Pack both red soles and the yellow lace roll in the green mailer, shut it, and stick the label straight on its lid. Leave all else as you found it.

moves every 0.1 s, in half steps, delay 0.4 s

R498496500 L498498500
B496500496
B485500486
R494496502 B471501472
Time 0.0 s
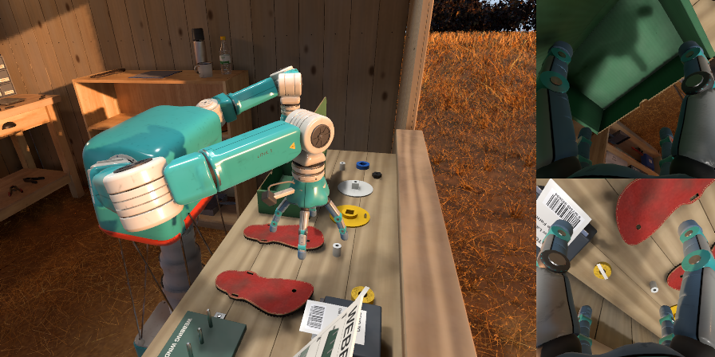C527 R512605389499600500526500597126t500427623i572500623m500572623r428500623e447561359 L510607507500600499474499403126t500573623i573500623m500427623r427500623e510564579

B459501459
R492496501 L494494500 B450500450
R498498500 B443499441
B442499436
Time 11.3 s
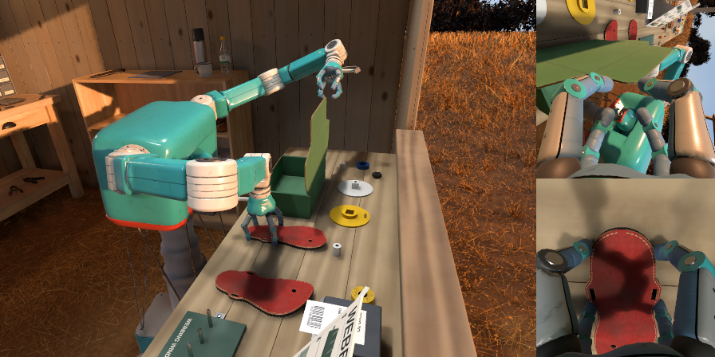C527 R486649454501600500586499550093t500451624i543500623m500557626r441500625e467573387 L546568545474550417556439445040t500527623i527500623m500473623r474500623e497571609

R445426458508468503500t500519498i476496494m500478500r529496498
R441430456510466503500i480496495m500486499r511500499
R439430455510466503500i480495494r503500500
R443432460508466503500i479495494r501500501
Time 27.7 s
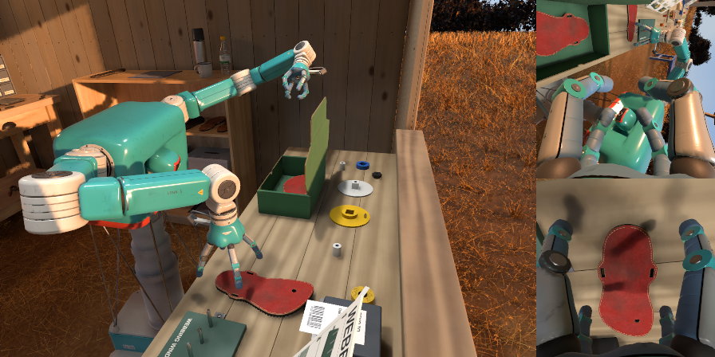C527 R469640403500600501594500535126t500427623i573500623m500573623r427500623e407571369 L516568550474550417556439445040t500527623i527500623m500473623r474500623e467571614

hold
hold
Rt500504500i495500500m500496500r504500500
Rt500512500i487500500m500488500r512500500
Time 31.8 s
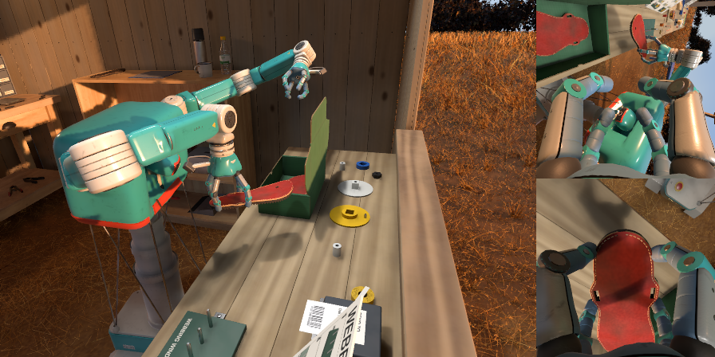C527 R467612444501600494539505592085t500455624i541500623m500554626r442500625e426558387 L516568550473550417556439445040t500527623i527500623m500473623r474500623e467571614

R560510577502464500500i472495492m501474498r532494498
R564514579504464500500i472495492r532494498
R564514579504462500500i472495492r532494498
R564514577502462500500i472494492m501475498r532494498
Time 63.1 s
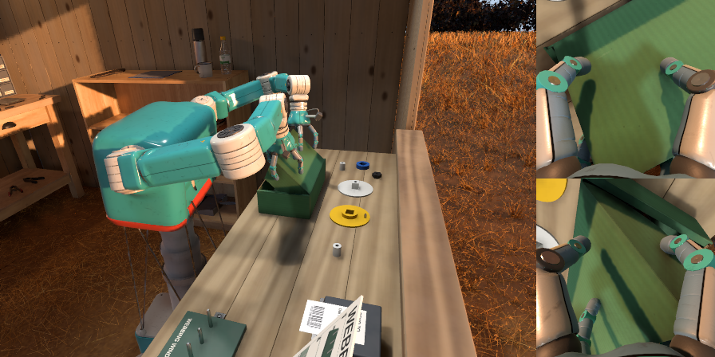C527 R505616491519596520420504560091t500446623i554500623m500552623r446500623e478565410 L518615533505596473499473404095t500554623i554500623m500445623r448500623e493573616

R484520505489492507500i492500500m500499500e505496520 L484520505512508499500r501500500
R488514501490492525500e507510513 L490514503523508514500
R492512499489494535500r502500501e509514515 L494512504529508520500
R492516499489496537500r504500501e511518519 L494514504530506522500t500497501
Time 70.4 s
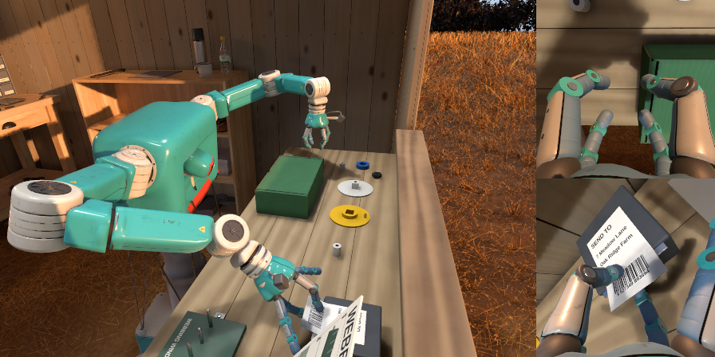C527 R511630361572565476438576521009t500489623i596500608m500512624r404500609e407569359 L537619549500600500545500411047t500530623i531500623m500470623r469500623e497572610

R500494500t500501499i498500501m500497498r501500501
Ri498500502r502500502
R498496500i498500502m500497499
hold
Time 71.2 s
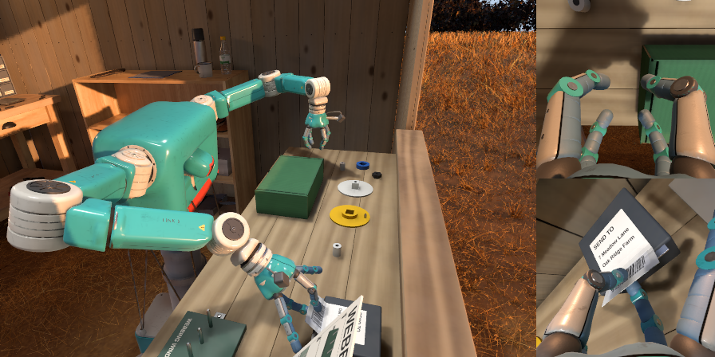C527 R511629361572565476438576521000t500494623i595500610m500506623r405500610e407569359 L537619549500600500545500411047t500530623i531500623m500470623r469500623e497572610

R508452497
R510444497
R512434497
R511436515e508484505
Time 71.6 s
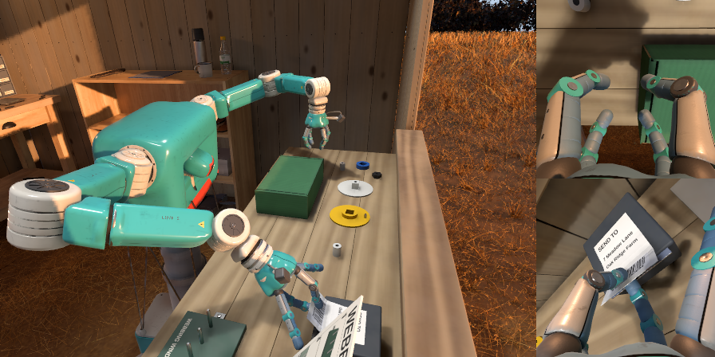C527 R512624361572565476438576521000t500494623i594500611m500506624r406500610e406568359 L537619549500600500545500411047t500530623i531500623m500470623r469500623e497572610

R509444545500500502500
R502460576
R495480596500500502500
R492488606500500502500
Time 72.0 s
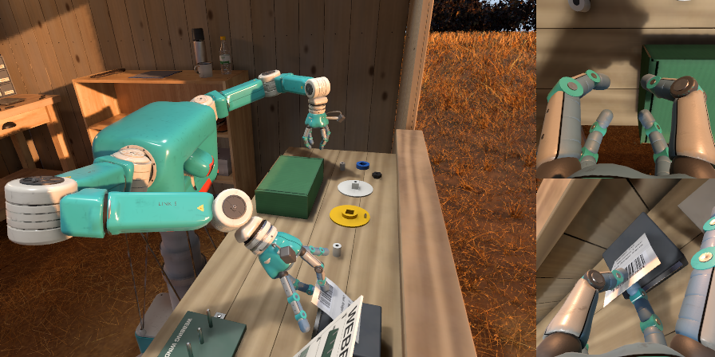C527 R515612361572566476438576521000t500494623i594500611m500506624r406500610e407565360 L537619549500600500545500411047t500530623i531500623m500470623r469500623e497572610

R494488610500500502500
R494488608500500504500
R492490608
R492490608502500502500e574484524
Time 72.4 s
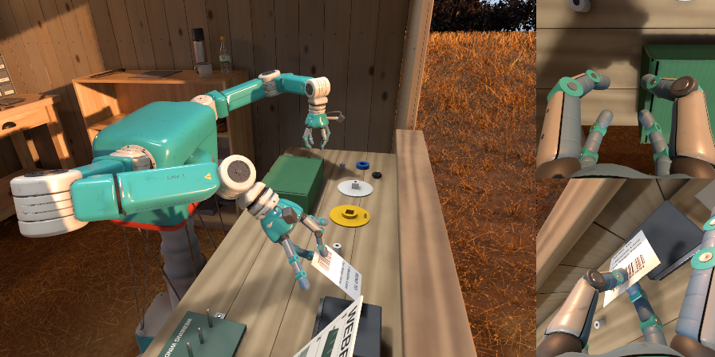C527 R515605378571567476437575521000t500494623i594500611m500506624r406500610e414564361 L537619549500600500545500411047t500530623i531500623m500470623r469500623e497572610

R492488608502500502500
R492488608500500504500
R492490608
R494492608500500502500
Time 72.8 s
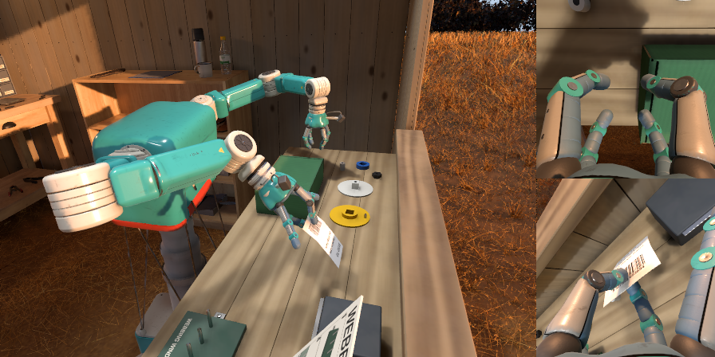C527 R514604402569568476435573521000t500494623i594500611m500506624r406500610e429562364 L537619549500600500545500411047t500530623i531500623m500470623r469500623e497572610

R494490608502500502500
R494492610502500504500
R494494608e578478588
R496496608502498502500e567480593
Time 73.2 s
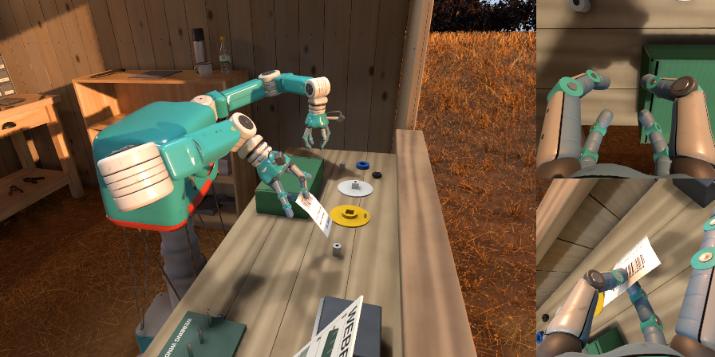C527 R512602426568569476434572521000t500494623i594500611m500506624r406500610e449558375 L537619549500600500545500411047t500530623i531500623m500470623r469500623e497572610

R496498608502498502500
R496502608502500504500
R496502608
R496504608502500502500
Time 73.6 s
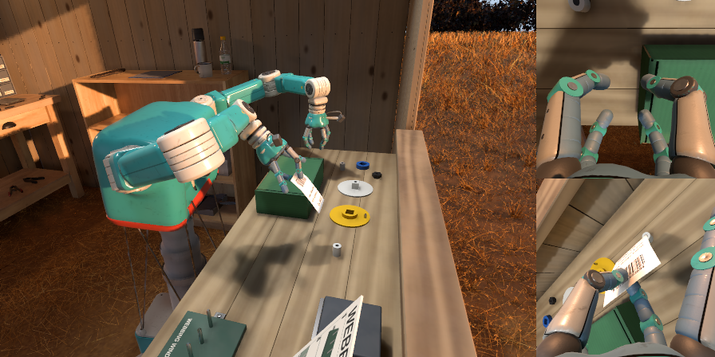C527 R511601450566571476432570522000t500494623i594500611m500506624r406500610e465554395 L537619549500600500545500411047t500530623i531500623m500470623r469500623e497572610

R498504608502498502500
R500506608504498502500
R500508608504500502500
R499508600504500502500
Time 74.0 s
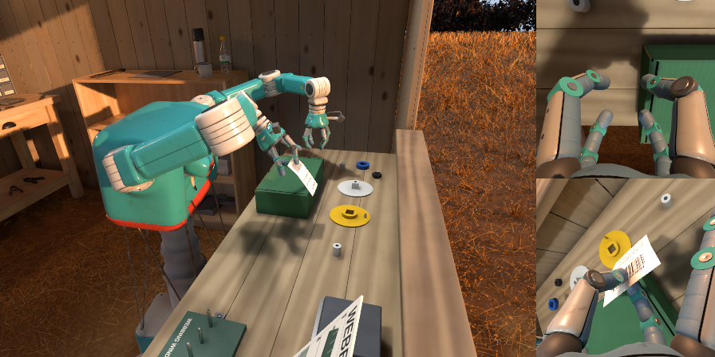C527 R510602474565573477431568522000t500494623i594500611m500506624r406500610e476553418 L537619549500600500545500411047t500530623i531500623m500470623r469500623e497572610

R499508590
R500504560
R498500524
hold
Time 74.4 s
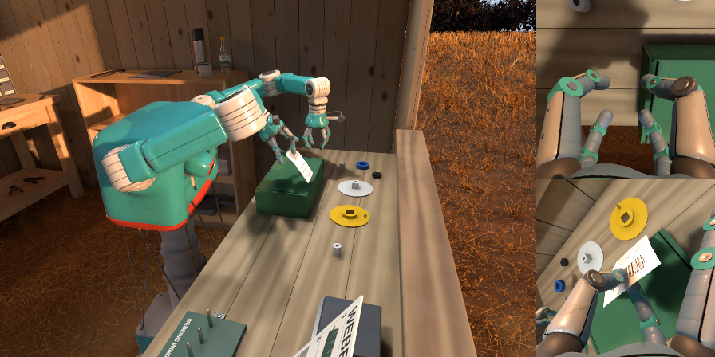C527 R510604498563575479429566524000t500494623i594500611m500506624r406500610e479555440 L537619549500600500545500411047t500530623i531500623m500470623r469500623e497572610

hold
R492518499
R484538501500500502500
R480544503
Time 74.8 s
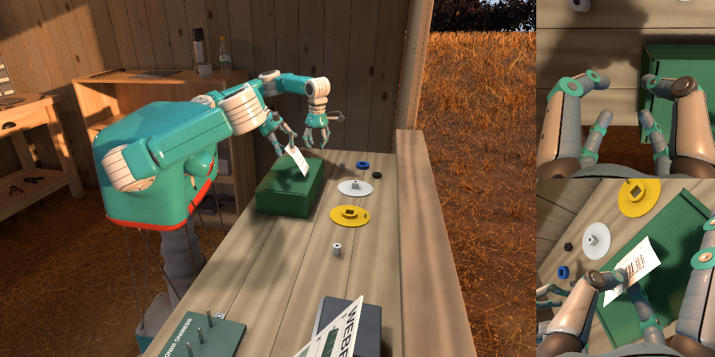C527 R510605508563575479429566524000t500494623i594500611m500506624r406500610e479556448 L537619549500600500545500411047t500530623i531500623m500470623r469500623e497572610

R480542505e503514508
R479544507
R479544507
R482544505
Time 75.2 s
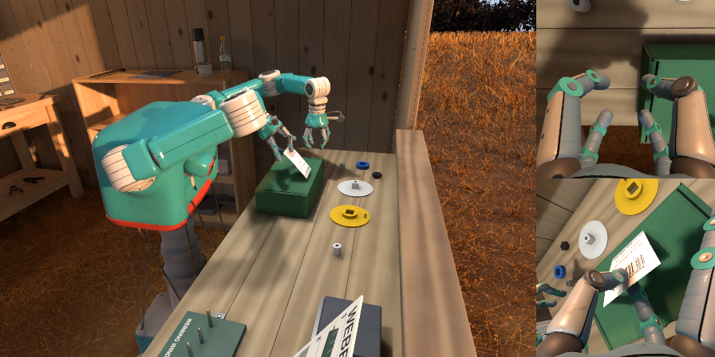C527 R508611508562576479428565524000t500494623i594500611m500506624r406500610e480559449 L537619549500600500545500411047t500530623i531500623m500470623r469500623e497572610

R484540505
R490524503
hold
hold
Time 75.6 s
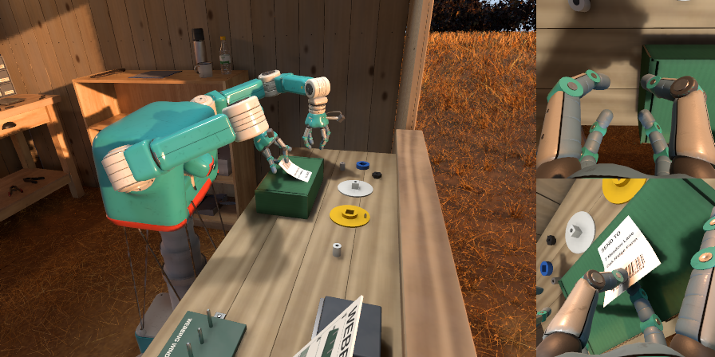C527 R504621510562576479428565524000t500494623i594500611m500506624r406500610e481564451 L537619549500600500545500411047t500530623i531500623m500470623r469500623e497572610

L496498496
L486498469
L475496438
L466496417
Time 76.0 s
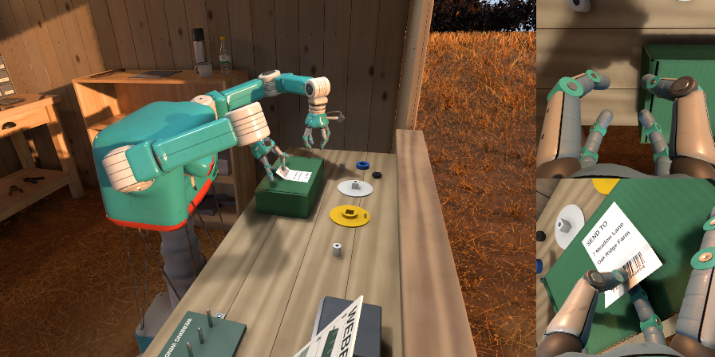C527 R503626510562576479428565524000t500494623i594500611m500506624r406500610e481566452 L537619549500600500545500411047t500530623i531500623m500470623r469500623e497572610

L462496411
L463496409e521490437
L463496409
L462498411
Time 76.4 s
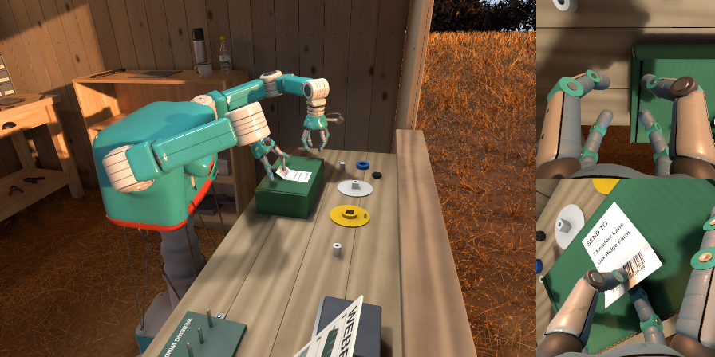C527 R503626510562576479428565524000t500494623i594500611m500506624r406500610e481566452 L534619540500600500545500411047t500530623i531500623m500470623r469500623e500572603

L462500413
L464502421
L463510437
L466522467
